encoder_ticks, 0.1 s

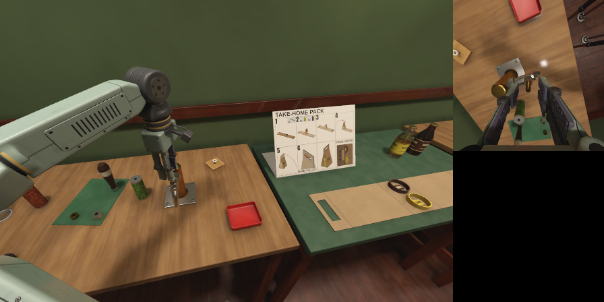R joints -67 111 72 107 64 100 67, 654 61 1008, 0 0 -100, -92 39 0, 36. Torso joints 618. Base. Camera 241 -19 1363, 78 -18 -60, -22 -98 0
1286,3315,2866,3269,2775,3182,2813,36,618,0,0,2048

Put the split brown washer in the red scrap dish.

1282,3298,2884,3290,2794,3163,2807,36,618,0,0,2048
